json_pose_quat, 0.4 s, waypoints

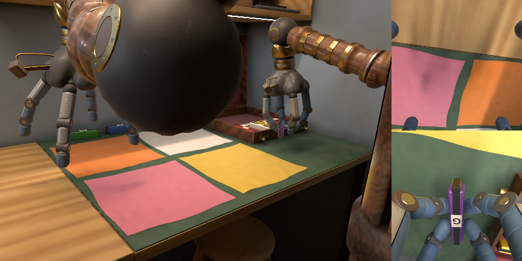R 466 -223 71, -7 -14 -99, 91 -42 -1, 28, tips 0 -24 177, 24 1 177, 2 23 177, -23 -1 177. L 438 386 128, 14 2 -99, 40 91 8, 195, tips 0 110 179, 110 0 179, 0 -110 179, -110 0 179. Base. Camera -223 471 324, 85 -46 -28, -47 -88 3
{"right": {"position": [0.466, -0.223, 0.071], "rotation": [0.041, 0.839, 0.538, -0.069], "gripper": 0.028, "thumb": [0.000, -0.024, 0.177], "index": [0.024, 0.001, 0.177], "middle": [0.002, 0.023, 0.177], "ring": [-0.023, -0.001, 0.177]}, "left": {"position": [0.438, 0.386, 0.128], "rotation": [0.065, 0.207, 0.976, 0.025], "gripper": 0.195, "thumb": [0.000, 0.110, 0.179], "index": [0.110, 0.000, 0.179], "middle": [0.000, -0.110, 0.179], "ring": [-0.110, 0.000, 0.179]}, "base": [0.000, 0.000, 0.000]}

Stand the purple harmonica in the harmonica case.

{"right": {"position": [0.482, -0.248, 0.077], "rotation": [0.051, 0.777, 0.624, -0.067], "gripper": 0.013, "thumb": [0.000, -0.017, 0.173], "index": [0.016, -0.007, 0.173], "middle": [-0.005, 0.013, 0.172], "ring": [-0.014, 0.006, 0.172]}}
